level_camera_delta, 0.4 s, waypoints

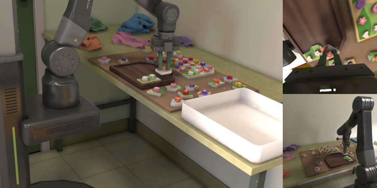R 117 551 1643, 0 100 0, 97 0 24, 22. Base. Camera 632, 2 38 92, 100 -4 0

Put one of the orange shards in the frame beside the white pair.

R501511500500499500490 B500500500
